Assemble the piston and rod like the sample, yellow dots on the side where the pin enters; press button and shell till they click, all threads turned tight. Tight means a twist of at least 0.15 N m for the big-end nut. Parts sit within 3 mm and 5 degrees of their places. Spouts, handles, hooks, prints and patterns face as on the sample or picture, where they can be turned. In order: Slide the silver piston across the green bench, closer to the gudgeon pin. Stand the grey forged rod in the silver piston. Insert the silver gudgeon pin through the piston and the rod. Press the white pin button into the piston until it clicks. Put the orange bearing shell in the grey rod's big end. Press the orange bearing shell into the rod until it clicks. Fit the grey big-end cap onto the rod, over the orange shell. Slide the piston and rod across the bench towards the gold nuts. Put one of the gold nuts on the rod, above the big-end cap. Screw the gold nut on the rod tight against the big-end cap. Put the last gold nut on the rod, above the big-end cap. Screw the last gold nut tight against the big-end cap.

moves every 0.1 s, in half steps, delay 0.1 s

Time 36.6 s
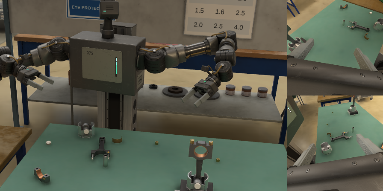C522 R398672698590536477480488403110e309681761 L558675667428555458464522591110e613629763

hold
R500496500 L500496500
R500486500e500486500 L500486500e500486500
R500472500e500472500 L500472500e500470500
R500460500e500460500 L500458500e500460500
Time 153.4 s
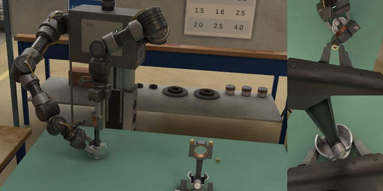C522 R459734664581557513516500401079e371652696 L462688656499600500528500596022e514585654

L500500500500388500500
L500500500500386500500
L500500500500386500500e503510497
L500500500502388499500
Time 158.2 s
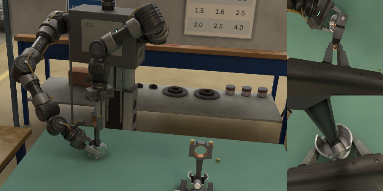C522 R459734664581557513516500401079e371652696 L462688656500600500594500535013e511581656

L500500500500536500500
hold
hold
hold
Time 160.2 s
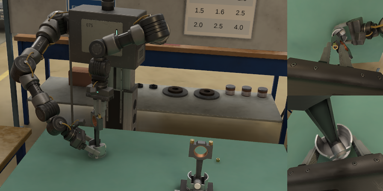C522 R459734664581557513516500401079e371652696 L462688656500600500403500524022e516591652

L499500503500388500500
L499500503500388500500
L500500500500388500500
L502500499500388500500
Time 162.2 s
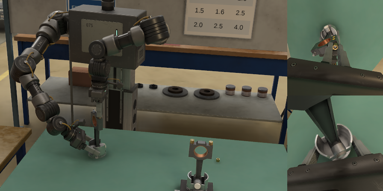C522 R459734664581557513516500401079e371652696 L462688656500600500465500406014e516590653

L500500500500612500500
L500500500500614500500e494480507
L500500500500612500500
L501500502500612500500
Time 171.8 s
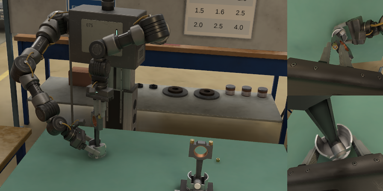C522 R459734664581557513516500401079e371652696 L462688656500600500404500530022e517591652

L498500501502388499500e503510497
L500500500500388500500
L501500502499390498500
L501500502499390498500
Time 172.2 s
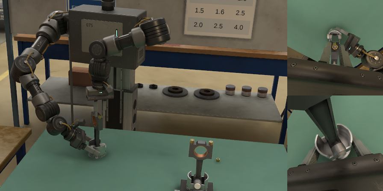C522 R459734664581557513516500401079e371652696 L462688656500600500413500451022e517594652

L497500499500388500500
L500500500500390500500e496494501
L500500500500390500500e497484503
L500498500500390500500
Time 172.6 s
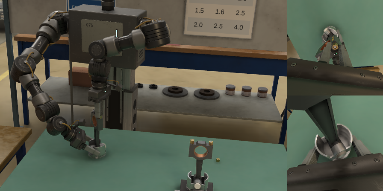C522 R459734664581557513516500401079e371652696 L462688656500600500474500403022e517594652

L501500502500388500500
L502502499500392500500e496496501
L500502500500410500500e497484503
L498500501500436500500
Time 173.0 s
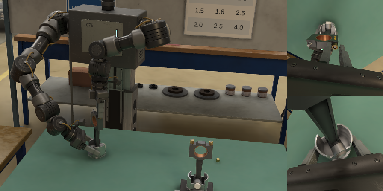C522 R459734664581557513516500401079e371652696 L462688656500600500547500412022e517594652

L499500503500464500500
hold
hold
hold
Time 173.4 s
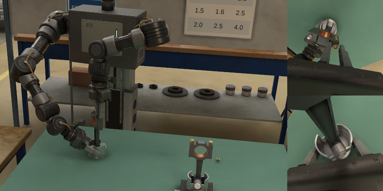C522 R459734664581557513516500401079e371652696 L462688656500600500560500420022e517594651

L500500500502518499487
L502500499503538501500
L500500500501568502500
L500500500500594500500e495482504
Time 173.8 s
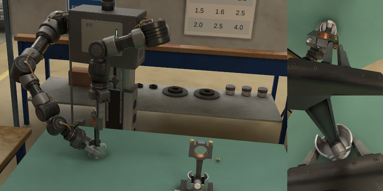C522 R459734664581557513516500401079e371652696 L462689656500600501537501407013e518594652

L500500500500608500500
L500500500500612500500
L501500502499614503490e494480507
L501500502501614502500
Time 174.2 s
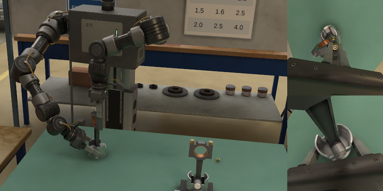C522 R459734664581557513516500401079e371652696 L462689656500600501460500408013e516590653

L501500502500614500500
L498500501500612500500
L500500500500612500500
L500500500500612500500e491482505
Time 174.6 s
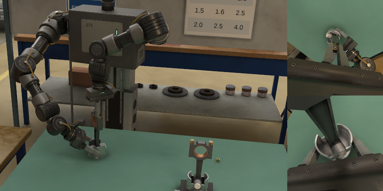C522 R459734664581557513516500401079e371652696 L462689656500600501406500467013e515587654

L500500500500612500500
L500500500500612500500
L500500500500610500500e492482507
L501500502501610502500
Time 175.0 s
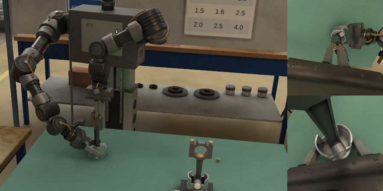C522 R459734664581557513516500401079e371652696 L462689656500600501411500545013e513584655

L501500502500596500500
L500500500500578500500
L500500500500560500500
L500500500500550500500e505506496
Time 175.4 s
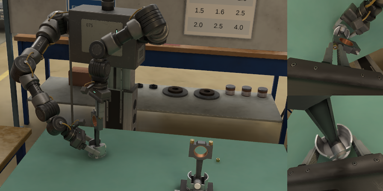C522 R459734664581557513516500401079e371652696 L462689656500600501451499587013e512582656

L500500500500542500500
L500500500500536500500
L500500500500534500500
L501500502500532500500
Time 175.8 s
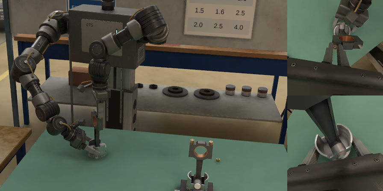C522 R459734664581557513516500401079e371652696 L462689656500600501477499597013e512583655

L500500500500532500500
L500500500500532500500
L500500500500532500500
L501500502500532500500
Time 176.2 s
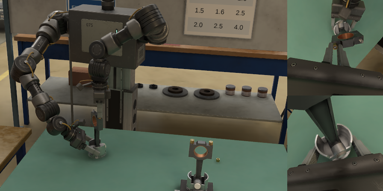C522 R459734664581557513516500401079e371652696 L462689656500600501501499600013e511582656

L501500502500534500500
L500500500500534500500
L500500500500532500500e506504498
L500500500501532502500e510514494
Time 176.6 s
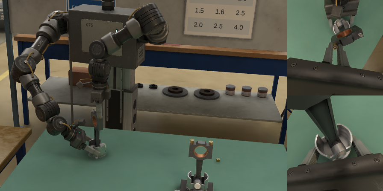C522 R459734664581557513516500401079e371652696 L462689656500600500525500597013e511582656

L500500500501532502500
L500500500500534500500
L501500502500534500500
L501500502500532500500
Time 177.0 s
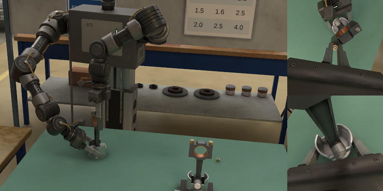C522 R459734664581557513516500401079e371652696 L462689656500600500547500588013e512582656

L500500500500532500500
L500500500500534500500
L501500502500534500500
L501500502500532500500
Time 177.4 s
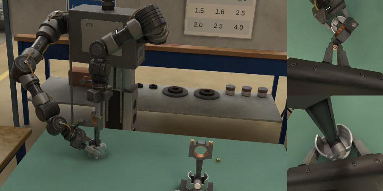C522 R459734664581557513516500401079e371652696 L462689656499600500567500574013e512582656

L500500500500496500500
hold
hold
hold
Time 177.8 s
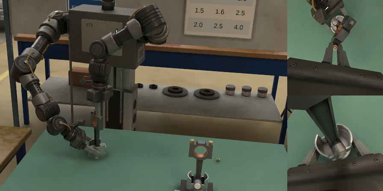C522 R459734664581557513516500401079e371652696 L462689656500600500566500575013e512582656

hold
L498500501498508501500
L498500501498516501500
L500500500500520500500
L502500499500516500500
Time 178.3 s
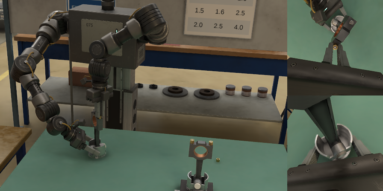C522 R459734664581557513516500401079e371652696 L462689656500600500572500569013e511582656

L502500499500510500500
hold
hold
L500500500500510500500
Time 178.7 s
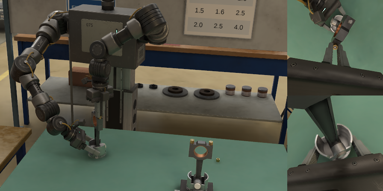C522 R459734664581557513515500401079e371652696 L462689656499600500575500567013e512581656

L500500500500518500500
L500500500500520500500
L501500502500516500500
L501500502500510500500
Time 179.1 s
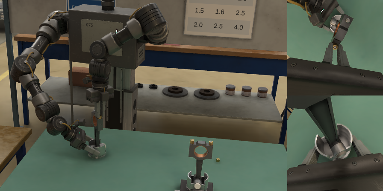C522 R459734664581557512515500401079e371652696 L462689656499600500581501558013e512581656

hold
hold
L500500500500502500518
hold
hold
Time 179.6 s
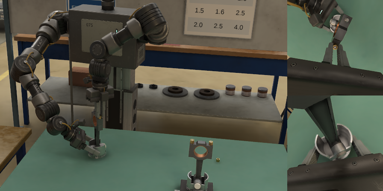C522 R459734664581557512515500401079e371652696 L462689656499600500582501557015e512581656

hold
hold
hold
L500492500
L503484501e509496501
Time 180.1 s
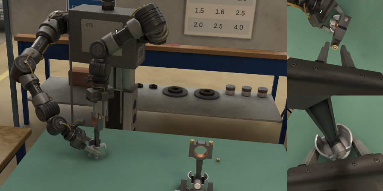C522 R459734664581557513515500401079e371652696 L462689656499600500582501557031e512581656

L511476500500494500500e523496499
L524474501500484500500e536496499
L545476500500472500500
L565482501500460500500
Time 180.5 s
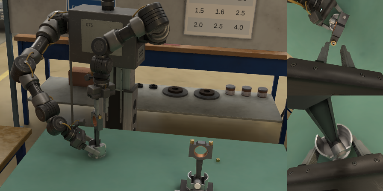C522 R459734664581557513516500401079e371652696 L465684656499600500578501563031e519579656

L584492500500450500500
L596502499502442499507
L601508500502440499500
L599510500500440500500e605528511
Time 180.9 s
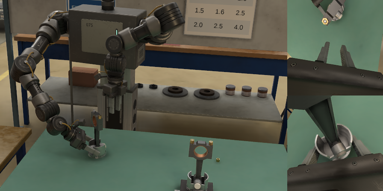C522 R459734664581557513516500401079e371652696 L483683655499600500549500587037e539581657

L599514500499440498500e600532515
L601518501501438497500e604542520
L601520501502438499500e605548528
L601522500500438500500
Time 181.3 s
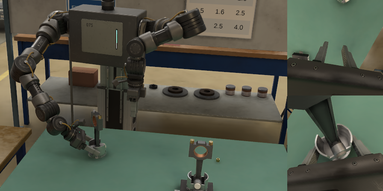C522 R459734664581557513516500401079e371652696 L504686655500600500507500600038e561589661

L601524500499440498500
L599526500499440498500
L599528500499440498500
L601532501500438500500
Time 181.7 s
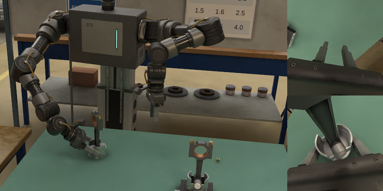C522 R459734664581557513516500401079e371652696 L525691655500600500463500593038e581597671

L599534500500440500500
L601538500500440500500
L599540500499440498500
L599542500499440498500
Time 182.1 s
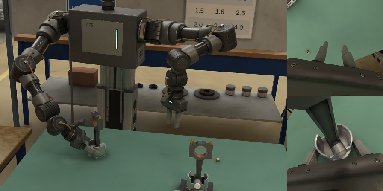C522 R459734664581557513516500401079e371652696 L546699655499600500427499568038e596606684

L596544499499442498500e549546560
L597546501500442500500
L595546502500442500500
L592548499499444498500
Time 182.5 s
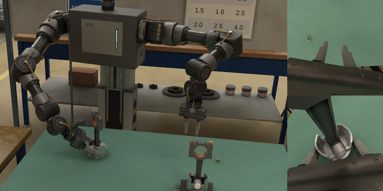C522 R459734664581557513516500401079e371652696 L567708655499600500405499531038e605614697

L590550499499446498500
L588550500499446498500
L580546501499452498500
L566540500500460500500
